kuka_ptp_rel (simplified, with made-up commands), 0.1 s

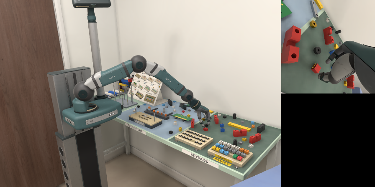R joints -56 61 72 6 -30, 468 599 906, 32 -6 -95, 19 98 0, 19, tips 15 23 125, 15 71 125, 6 44 74. Torso joints 711. Base. Camera 1138 -514 1518, -72 62 -30, 67 74 -6

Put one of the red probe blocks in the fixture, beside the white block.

PTP_REL {A1 0.02, A2 0.59, A3 -0.09, A4 -0.76, A5 -0.17}
GRIP(19.9)
